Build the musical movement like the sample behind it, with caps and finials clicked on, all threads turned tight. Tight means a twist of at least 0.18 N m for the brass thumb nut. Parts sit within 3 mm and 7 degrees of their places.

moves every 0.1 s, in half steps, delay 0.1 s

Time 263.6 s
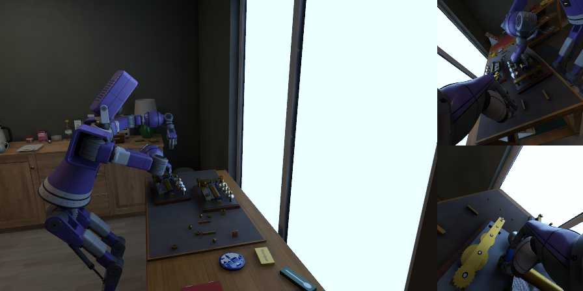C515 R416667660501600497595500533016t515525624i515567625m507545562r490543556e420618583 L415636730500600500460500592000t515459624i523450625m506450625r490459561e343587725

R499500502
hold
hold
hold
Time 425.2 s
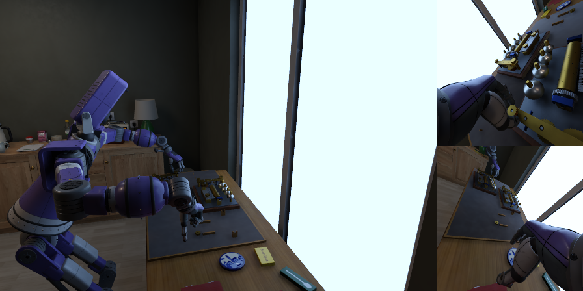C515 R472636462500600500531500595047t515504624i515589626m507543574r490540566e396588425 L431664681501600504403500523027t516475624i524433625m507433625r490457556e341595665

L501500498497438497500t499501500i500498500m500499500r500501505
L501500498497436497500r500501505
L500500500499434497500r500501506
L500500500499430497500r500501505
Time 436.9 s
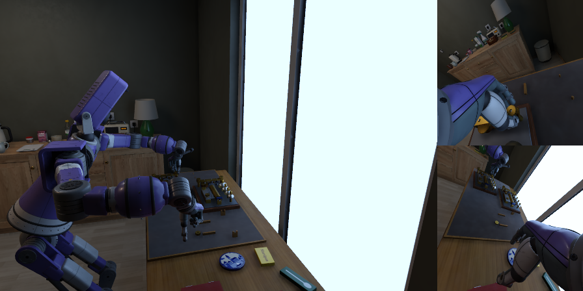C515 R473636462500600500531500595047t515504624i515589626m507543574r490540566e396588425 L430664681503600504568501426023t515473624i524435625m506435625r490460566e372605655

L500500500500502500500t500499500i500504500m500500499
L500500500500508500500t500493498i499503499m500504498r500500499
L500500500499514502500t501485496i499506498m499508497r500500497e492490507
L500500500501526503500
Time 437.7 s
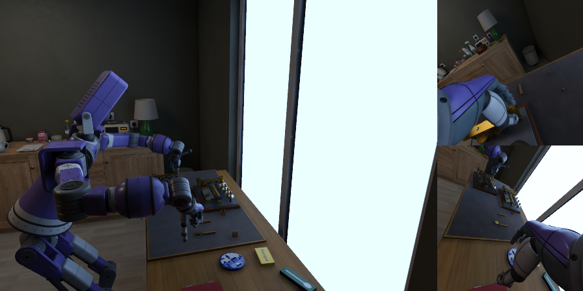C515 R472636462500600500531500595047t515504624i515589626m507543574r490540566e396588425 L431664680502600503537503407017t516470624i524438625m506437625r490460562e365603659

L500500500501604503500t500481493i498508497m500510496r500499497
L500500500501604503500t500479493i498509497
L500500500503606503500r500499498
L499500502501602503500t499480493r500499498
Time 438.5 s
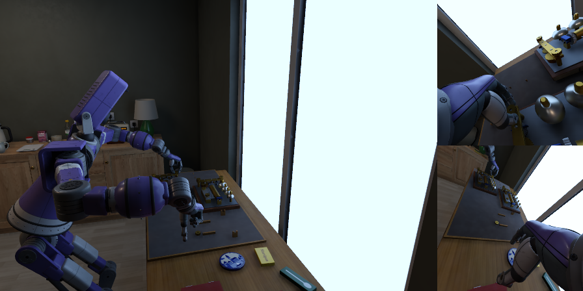C515 R472636462500600500531500595047t515504624i515589626m507543574r490540566e396588425 L430664680501600504410503456017t516469624i523438625m506437625r490458556e336595666

L501500503502564501500
L501500503504564502500
L501500503503568503500e531504499
L502500501501572503500
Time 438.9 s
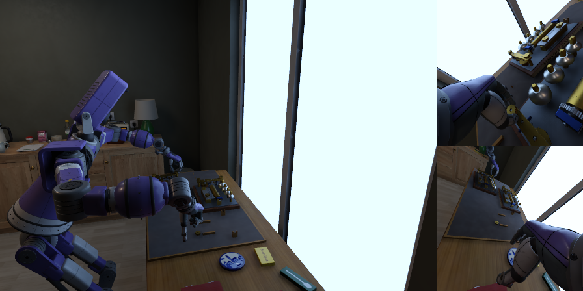C515 R472636462500600500531500595047t515504624i515589626m507543574r490540566e396588425 L430664680502600504400501505017t516469624i523438625m506438625r489457556e336595666

L503500499500568500500t498481493
L501500498500540500500
hold
Lt496481494m500508497
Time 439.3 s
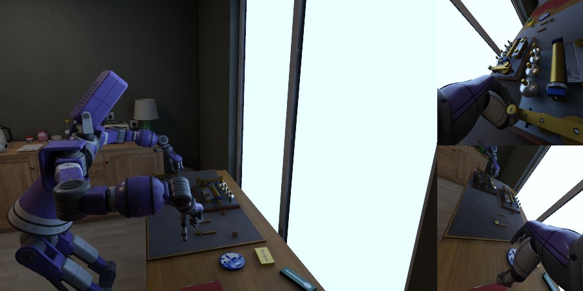C515 R472636462500600500531500595047t515504624i515589626m507543574r490540566e396588425 L430664681503600504411501546017t517470624i523437625m506439625r489457556e344597665

hold
Lt497486496i499507498m500505498
Lt499496499i500502499m500502499
Lt500501500i500499500m500499500
L500500500500496500500i500498500
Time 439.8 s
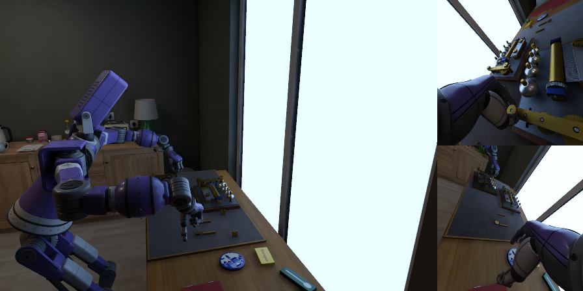C515 R472636462500600500531500595047t515504624i515589626m507543574r490540566e396588425 L430664681503600504412501547017t517470624i523437625m505439625r489457556e344597665

L500500500500494500500t500501499i500498500m500498499
L500500500500488500500t500502499i500497500m500497499
L500500500500478500500t500504500i500496500m500496500
L501500503500458500500
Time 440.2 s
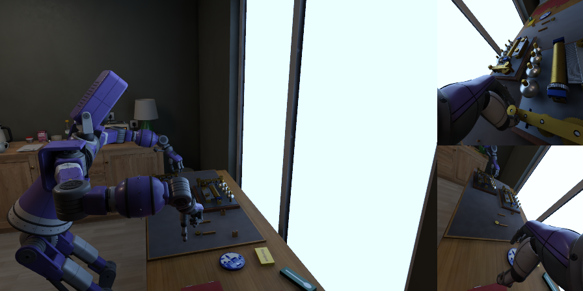C515 R472636462500600500531500595047t515504624i515589626m507543574r490540566e396588425 L430664680502600504409500542022t518473624i523435625m505436625r489457556e343597665

L501500503498440499500t499501500m500496500r500501502
L500500500499434497500t497498500i500502500m501502500r501502510
L500500500499434497500t498495500i500504500m501504500r501502510
L502500501497436497500i500504500
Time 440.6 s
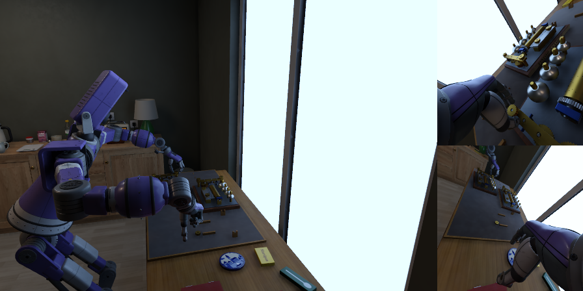C515 R472636462500600500531500595047t515504624i515589626m507543574r490540566e396588425 L430664681501600504400501504028t517475624i523432625m506432625r490459559e337594666

L502500501497436497500t500496500i500504500m500504500
L502500501499458497500t500501500i500504500m500505500
L504498502501482498500i500505500
Li500505500m500499500
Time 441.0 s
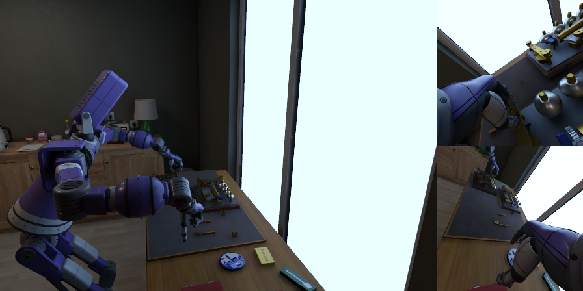C515 R472636462500600500531500595047t515504624i515589626m507543574r490540566e396588425 L431664681502600503407503463021t514473624i523437625m506438625r490460566e335594666

L500500500i500505500
Lt502488498i500504499m500505498r500500499
L500500500500502500500t503477493i498509496m499512495r500500497
L500500500500504500500t503480495i498507497m499510497
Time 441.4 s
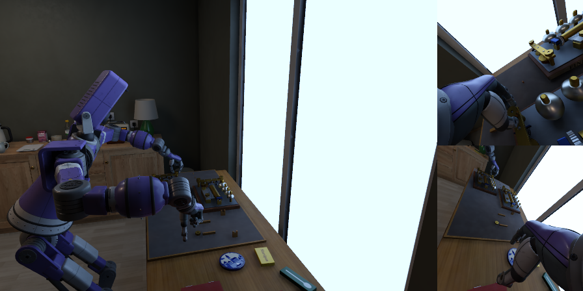C515 R472636462500600500531500595047t515504624i515589626m507543574r490540566e396588425 L431664681502600504408503462021t514475624i524440626m506438625r490460566e336594666

L500500500500506500500t503481494i498508496r500500497
L500500500500510500500t503478493i498510496m500509496r500500497
L500500500500516500500t503476492i498512495m500510495
L500500500502530501500t503476492r500500497
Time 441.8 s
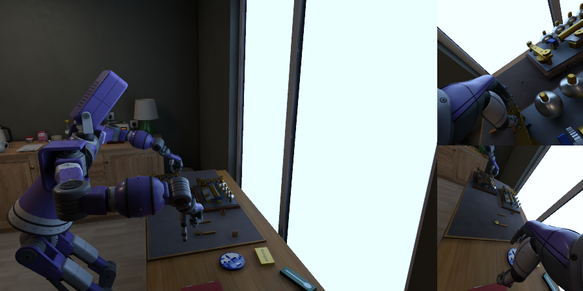C515 R472636462500600500531500595047t515504624i515589626m507543574r490540566e396588425 L431664681502600504406503466017t514473624i523439625m506441625r490460562e335594666

L500500500501544503500t503475491r500500497
L500500500501550503500t501477493i499512496
L500500500501552503500m500509496r500499498
L500500500501552503500
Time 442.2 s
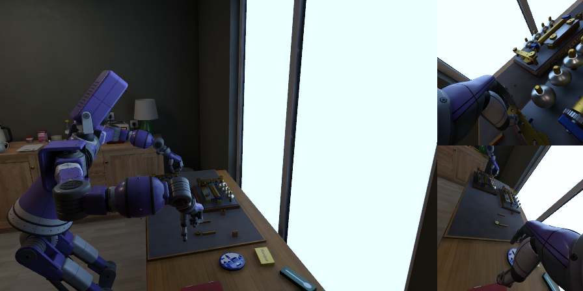C515 R472636462500600500531500595047t515504624i515589626m507543574r490540566e396588425 L431664681502600504400502494016t518472624i523439625m506442624r490459558e336594666

L500500500502554501500t496475491i497515495m500510496r500499498
L500500500502554501500t495472489i497516494m500511495r500499499
L501500498501550503500t495469487i497518493m499512494
L501500498500534500500t494469487r499499499
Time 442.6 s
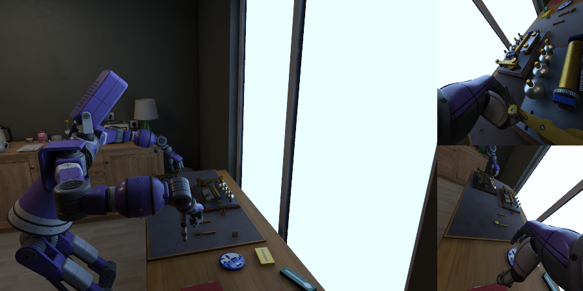C515 R472636462500600500531500595047t515504624i515589626m507543574r490540566e396588425 L431664681502600504406501533016t520471624i524438626m506442624r490458556e341597665

L501500498500516500500
Lt493469487
hold
Lt496474490i497516494m501510495
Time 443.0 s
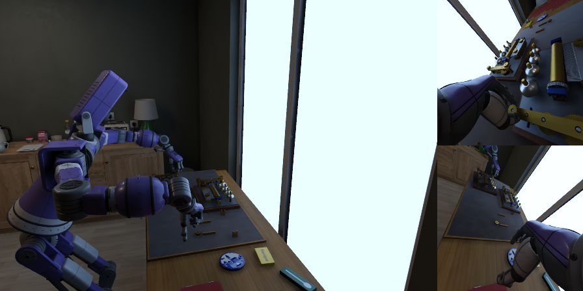C515 R472636462500600500531500595047t515504624i515589626m507543574r490540566e396588425 L431664681502600503412500547015t520471624i525439626m505443624r489457556e345598665

Lt496489497i498507498m501504498
L500500500t500501500i500499500m500499500
L500500500500500500500
Lt499501500i500498500m499498500
L500500500500498500500t499501500i500498500m499498500
L500500500500496500500t498503500i500495500m500495500r500500501
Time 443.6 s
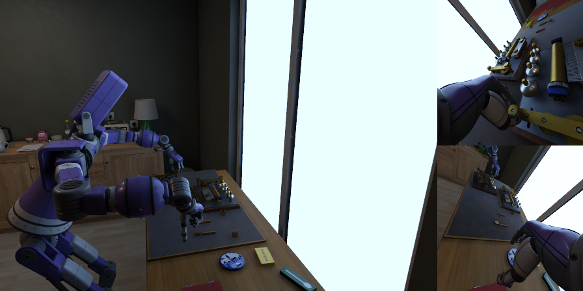C515 R472636462500600500531500595047t515504624i515589626m507543574r490540566e396588425 L431664681502600503411500547020t521474624i525436626m505441624r489457556e345598665

L500500500500490500500t496505500i500494500m501490501r500501505
L500500500500482500500t495504500i499496500r501503506
L497500501500464500500t496501500m501494501r501503507
L497502501499444497500t498498500m501498500r500501505
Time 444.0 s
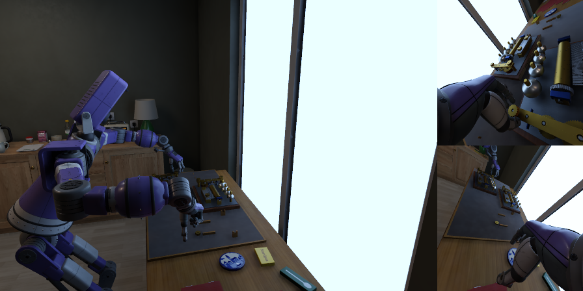C515 R472636462500600500531500595047t515504624i515589626m507543574r490540566e396588425 L431664681502600504407500536031t517478624i524431626m505432625r490459561e343598665

L500500500499436497500t499497500i500502500m501501500r500500505
L501498498499434497500t499494500i500506500m501505500
L501498498497436497500i500506500
L501500498497436497500t499495500i500507500m500505500
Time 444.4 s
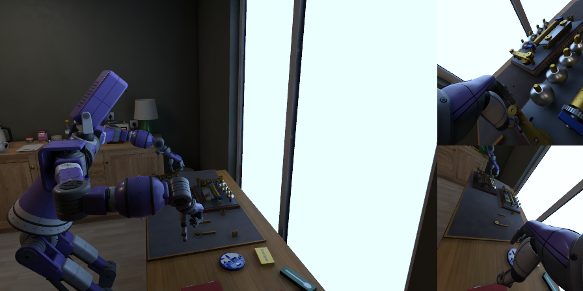C515 R472636462500600500531500595047t515504624i515589626m507543574r490540566e396588425 L431664681501600504401502490025t515474624i524434626m506434625r490460566e336595666

L502500501499448497500t501500500i500507500m500505500
L502500501501474498500i500507500m500505500
Li500501499m500505500
Lt501497500i499502499m500501500
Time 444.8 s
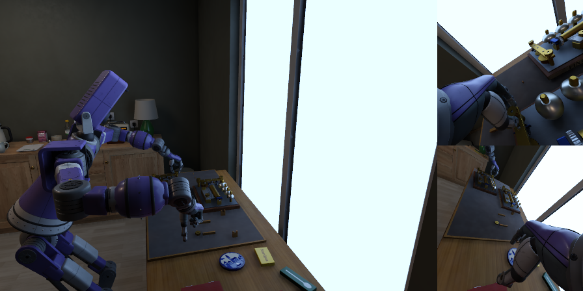C515 R472636462500600500531500595047t515504624i515589626m507543574r490540566e396588425 L431664681502600504408503462020t514475625i524440626m506439626r490460566e335595666

Lt501484496i498508497m499505497r500500498
Lt503473491i497515495m499510494r500500497
L499500502500502500500t503474491m499511495
L501500503500504500500i497515495r500500497
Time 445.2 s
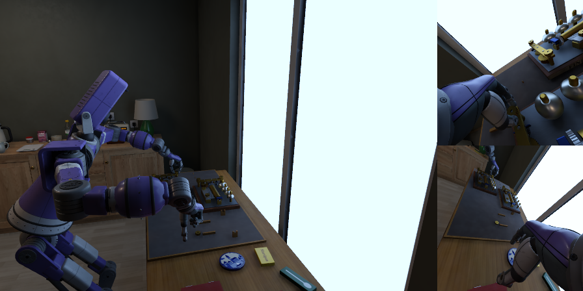C515 R472636462500600500531500595047t515504624i515589626m507543574r490540566e396588425 L431664681502600504408503462017t514472624i524441626m506441625r490460564e336595666

L501498503500508500500r500500497
L501498503500516500500t503472490i497516494m500511495
L499500502502528501500t503469488i497518493m500513494r500500497
L499500502501540503500t503466486i496519492m500514493
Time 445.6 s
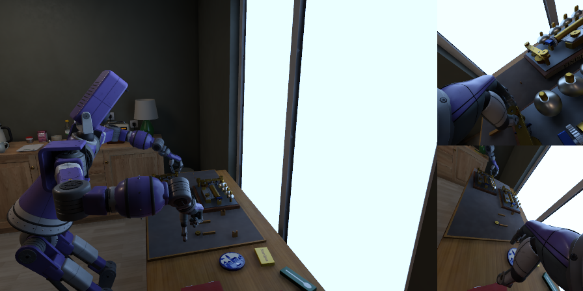C515 R472636462500600500531500595047t515504624i515589626m507543574r490540566e396588425 L431664681502600504404503471016t516473624i524441626m506442625r490460561e335595666

L500500500501548503500t501466486r500499497
L500500500501552503500i495520491m499513493r500499497e515498500
L500500500501552503500t497466486i497521491m499512494
L500500500502552501500
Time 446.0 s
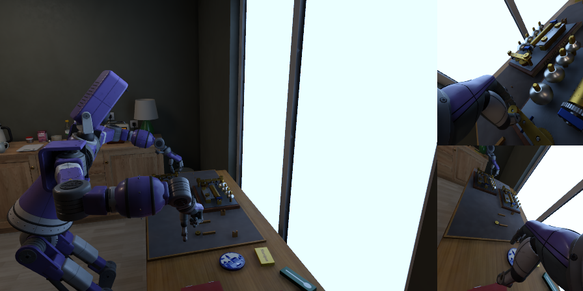C515 R472636462500600500531500595047t515504624i515589626m507543574r490540566e396588425 L431664681501600504400501506015t522472624i522439626m506443624r490459557e337595666

L498500499502554501500t492467486i497523490m500510495r500499499
L498500499502554501500
L501500498500542500500t488468486r500498499
L500498496500522500500i501526489
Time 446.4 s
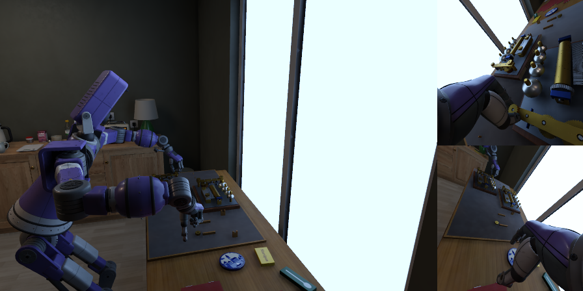C515 R473636462500600500531500595047t515504624i515589626m507543574r490540566e396588425 L431664681503600503409501542015t521471624i517438626m506444624r490458556e343597665

hold
Lt489468486
L500500500i493518493
Li492512495m499513493
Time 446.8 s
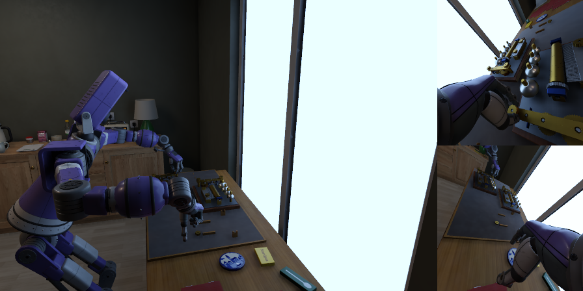C515 R472636462500600500531500595047t515504624i515589626m507543574r490540566e396588425 L431664681503600503412501547013t518471624i530444625m506441625r490457556e345598665

hold
Lt496483495i497508498m500508497
Lt501500500i501501500m501501500
Lt501501500i501500499m501500500
Lt501502500i502500499m501499500
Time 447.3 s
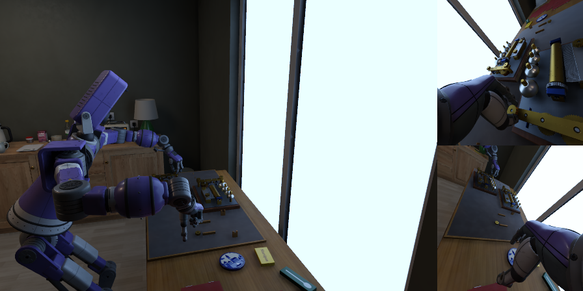C515 R472636462500600500531500595047t515504624i515589626m507543574r490540566e396588425 L431664681503600503412501547016t517472624i528442626m505440625r490457556e345598665

Li501499499m501498500
Lt499502500i501499500m500497500
Lt498507499i499489499m500490499r500502504
Lt497510499i497484499m500489500r500501505
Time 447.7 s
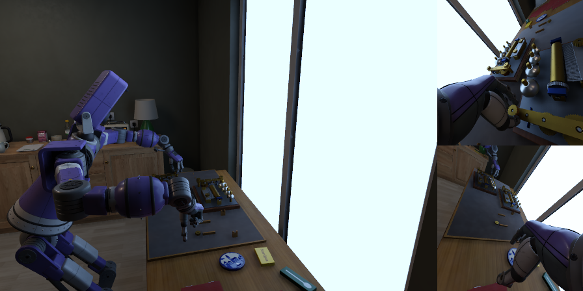C515 R472636462500600500531500595047t515504624i515589626m507543574r490540566e396588425 L431664681503600504412501547021t518475625i530440625m506438625r490457556e345598665

Lt498505500i495488500r500501505
Lt499500500i496495500r500501506
Lt500497500i497501500
Lt500497500i498501500r500501504
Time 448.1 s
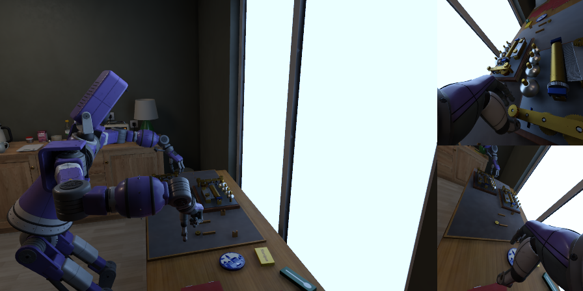C515 R472636462500600500531500595047t515504624i515589626m507543574r490540566e396588425 L431664681503600504412501547039t515481624i525426625m506428625r490459563e345598665

hold
hold
L499494502
L497484501i500501500
L493472497499502502500
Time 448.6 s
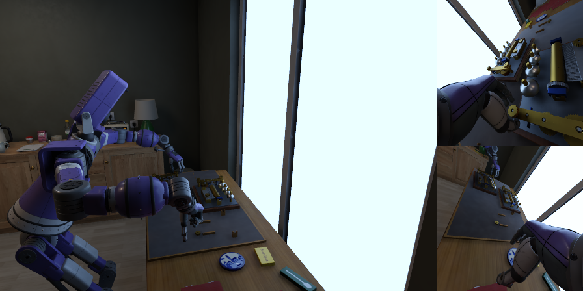C515 R472636462500600500531500595047t515504624i515589626m507543574r490540566e396588425 L431663681503600504412501547036t516479624i524427625m506428625r490460566e345598665

L485462493499506502500
L470460488500514500500
L449464481499520502500
L432472475497526501500
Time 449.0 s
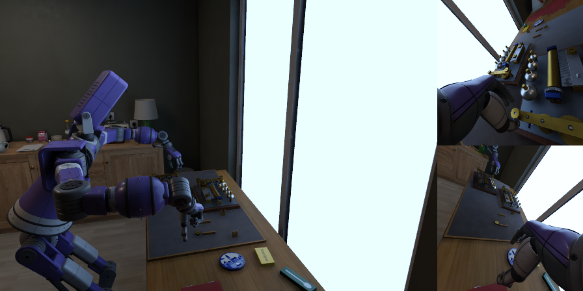C515 R473636462500600500531500595047t515504624i515589626m507543574r490540566e396588425 L427656680502600503414500552036t515479624i524428625m506428625r490460566e341595665

L420486472497532501500
L415498470497536503500
L415506470497536503500
L425514472497532503500
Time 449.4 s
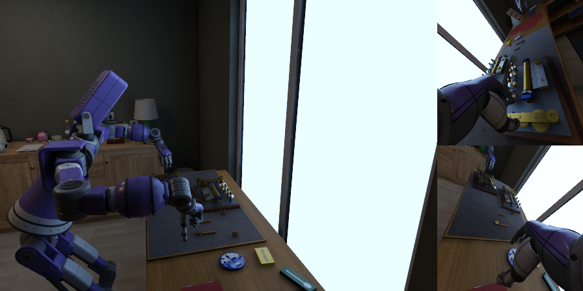C515 R472636462500600500531500595047t515504624i515589626m507543574r490540566e396588425 L411652674502600502428500570036t515479624i524428625m506428625r490460566e328591665

L438518478497526503500
L457518484499518502500
L474516490499510502500
L489512495
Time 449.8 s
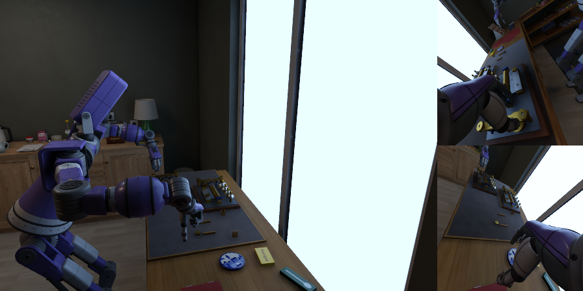C515 R472636462500600500531500595047t515504624i515589626m507543574r490540566e396588425 L397655669501600501443500582036t515479624i524428625m506428625r490460566e321588664

hold
hold
L500500500
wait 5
L500510500500502500500
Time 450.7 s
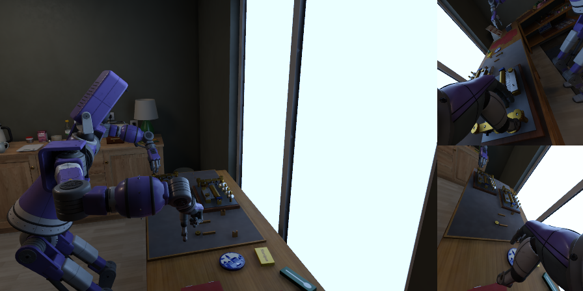C515 R472636462500600500531500595047t515504624i515589626m507543574r490540566e396588425 L396657668500600500445500583036t515479624i524428625m506428625r490460566e320588664

L501522498
L503524499
L503522499
L501518498
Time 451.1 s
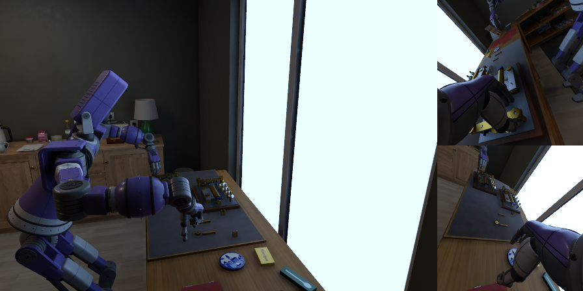C515 R472636462500600500531500595047t515504624i515589626m507543574r490540566e396588425 L396661668500600500445500584036t515479624i524428625m506428625r490460566e322589665

L501514498
L500508500
L500504500t500498500i500502500m500503500
L500502500t500496500i500504500m500505500
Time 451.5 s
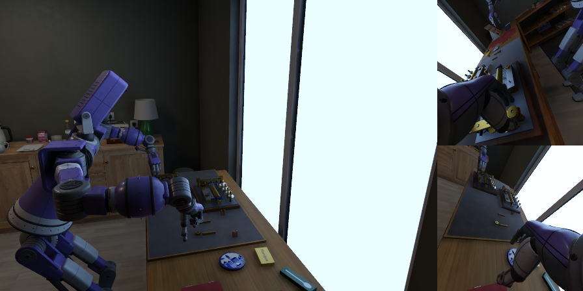C515 R472636462500600500531500595047t515504624i515589626m507543574r490540566e396588425 L396664668500600500445500584036t515479624i524428625m506428625r490460566e322590665

Lm500505500
Lt499496500i500504500m500505500
Lt499497500i500504500m500505500
Lt500497500m500505500
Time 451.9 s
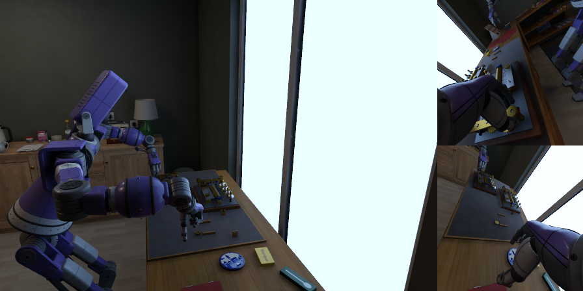C515 R472636462500600500531500595047t515504624i515589626m507543574r490540566e396588425 L396664668500600500445500584027t515475624i524432625m506433625r490460566e323590665

L500500500500502500500t500501500i500504500m500505500
Li500504500m500505500
L503500499500502500500m500505500
L500500500500504500500i500504500m500501500
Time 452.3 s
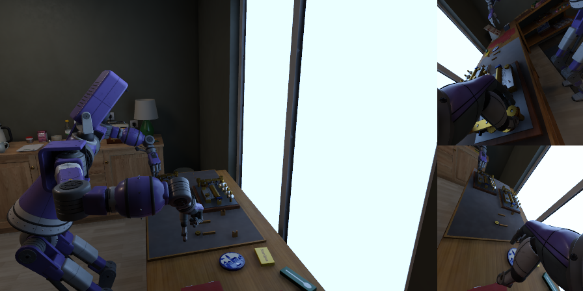C515 R472636462500600500531500595047t515504624i515589626m507543574r490540566e396588425 L396664668500600500446500584022t515475624i524437625m506439626r490460566e323590665

L500500500500506500500i500504500
L500500500500510500500i500502500
L500500500500518500500t501487497i499504498m500508497r500500499
L499500502500532500500t502477494i498509497m499512495r500500497
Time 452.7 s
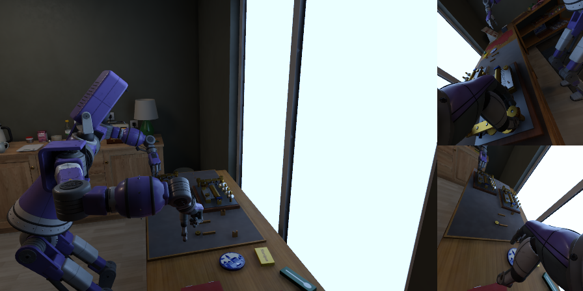C515 R472636462500600500531500595047t515504624i515589626m507543574r490540566e396588425 L396664667500600500450501587021t515476624i524440626m506440626r490460566e324590665

L499500502502544501500
L500500500502550501500t501477493i498511496m499511495r500500497
L500500500500552500500t499477492i498513495m500512494r500500497e543508502
L500500500500552500500t497474490i498515494m500512494
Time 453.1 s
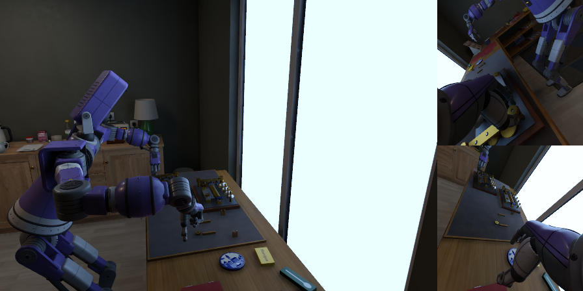C515 R472636462500600500531500595047t515504624i515589626m507543574r490540566e396588425 L396664668501600500479500598017t519472624i523439625m506443625r490459563e331594666

L498500499502552501500t497470488i498517493m500512493r500500497
L496500500501550503500t499470488i497519492m499512494r500499497
L496500500499548502500m499511494
L495500502500532500500r500499498
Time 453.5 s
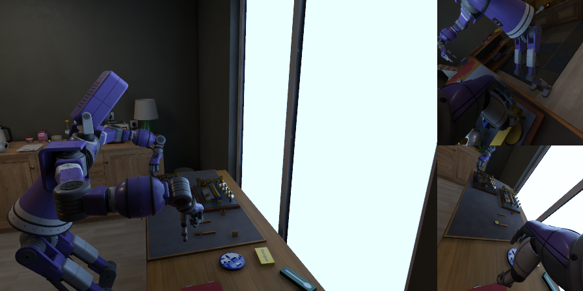C515 R473636462500600500531500595047t515504624i515589626m507543574r490540566e396588425 L397664667501600500517500599015t518471624i524438625m507445624r490459559e340595665

hold
Lt498471488m499510495r500499498
L495500502
Lt504478492i498518494m499508497
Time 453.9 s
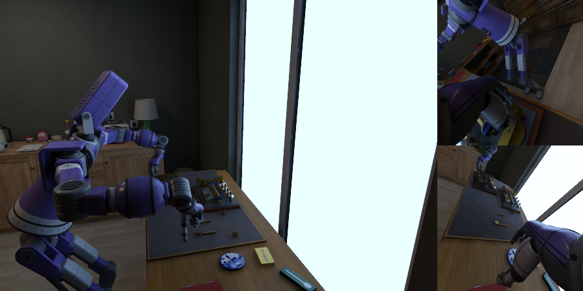C515 R473636462500600500531500595047t515504624i515589626m507543574r490540566e396588425 L397664667501600499531500595011t512469623i523438625m506447623r490458557e343596665

Lt502493498i500506498m500502499r500500501
Lt505505502i500499500m501496501r500501501
L493500506501496503500t505507502i499498500m501495501
Lt505506502i499498500m501495501
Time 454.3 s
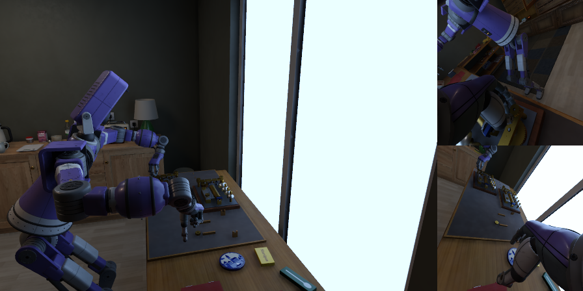C515 R473636462500600500531500595047t515504624i515589626m507543574r490540566e396588425 L397664667501600499531500595007t507466622i523437625m506449623r490458557e343596665

L492502503502496501500t503504501i500498500m500496501
L492502503502492501500t502506500i500495499m500490501r500500502
L492502503500486500500t502506501i501494500m500483502r500501505
L495502502500476500500t502504501i501496500m501482502r500501505
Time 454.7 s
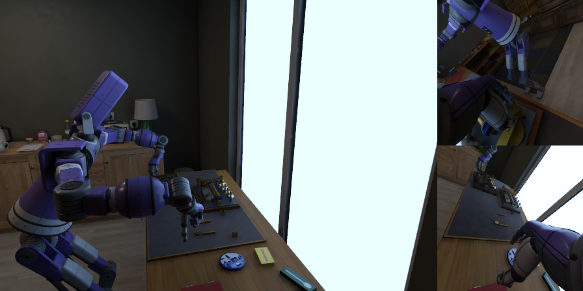C515 R473636462500600500531500595047t515504624i515589626m507543574r490540566e396588425 L397664667501600500528500596019t512473623i523434625m506443623r490458557e342596665

L500500500500444500500t502501501i501500500m501490501r500501506
L501500498500412500500t502495500i500503500m500503500r500500505
L500500500500400500500t501493500i500505500m500505500r500500504
L500498500498404499500i500505500m500505500
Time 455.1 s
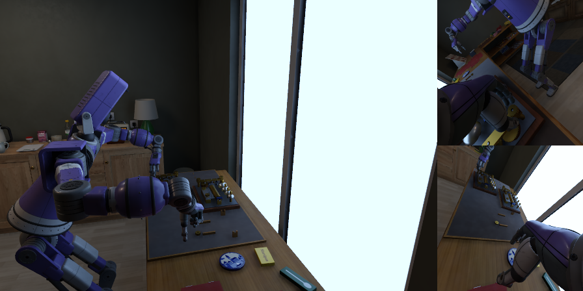C515 R473636462500600500531500595047t515504624i515589626m507543574r490540566e396588425 L396664668500600501488499599031t514476624i524431625m507428625r490460564e333594666

L500498500499440497500t500501500i500505500m500505500
L501500498499476497500t501501500i500505500
L501500498i500505500m500505500
Li500505500m500505500
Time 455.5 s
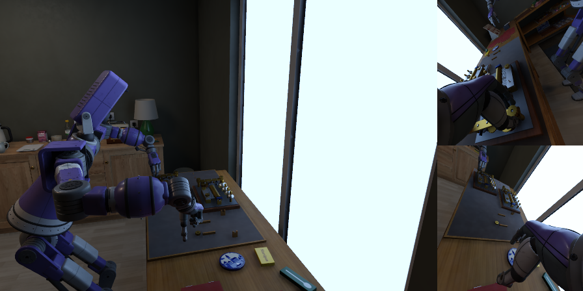C515 R472636462500600500531500595047t515504624i515589626m507543574r490540566e396588425 L396664668501600500445500584023t514475625i524437625m506435625r490460566e323590665

L500500500500502500500m500505500
Li500500499m500505500
L500500500500504500500i500500499m500505500
L497500501500506500500t501490498i499506499m500502499r500500499
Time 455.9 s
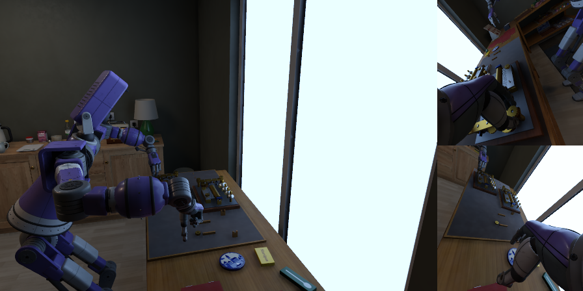C515 R472636462500600500531500595047t515504624i515589626m507543574r490540566e396588425 L396664668501600500446500584021t514476625i524439626m507440625r490460566e323590665

L497500501500512500500t502478494i498512497m499507496r500500497
L500500500500520500500t503471490i497515495m499511493
L500500500500534500500t503475492r500500497
L500500500500544500500m500510495r500500497
